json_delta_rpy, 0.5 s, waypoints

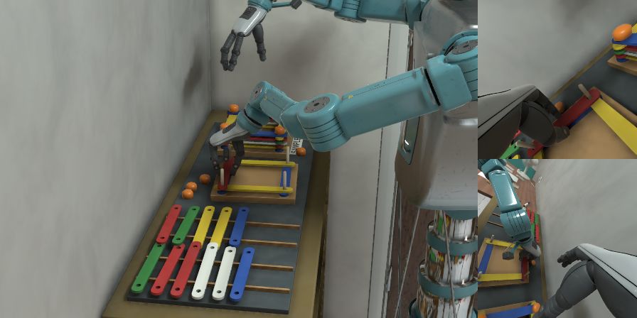R 524 -211 282, 1 0 -100, 64 77 0, 96, tips 15 -12 123, 21 106 124, 4 106 125. L 557 -50 49, 0 0 -100, -100 -2 0, 9, tips 15 -30 124, 15 -62 125, 6 -45 63. Base. Camera 317 1619 834, 11 -91 -41, -99 -12 -1

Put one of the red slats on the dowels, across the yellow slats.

{"right": {"position": {"x": 0.2, "y": -0.2, "z": 0.0}, "rotation": {"roll": 0.1, "pitch": 0.0, "yaw": -0.5}}, "left": {"position": {"x": 0.1, "y": 0.1, "z": 0.2}, "rotation": {"roll": 0.0, "pitch": -0.1, "yaw": -0.5}, "grip": 0.17, "thumb": {"thumb_x": -0.2, "thumb_y": 6.1, "thumb_z": 0.2}, "index": {"index_x": -0.1, "index_y": -5.3, "index_z": 0.1}, "middle": {"middle_x": 0.0, "middle_y": 0.0, "middle_z": -0.1}}, "base": {"forward": -0.2, "left": -0.4, "turn_left": 0.0}}
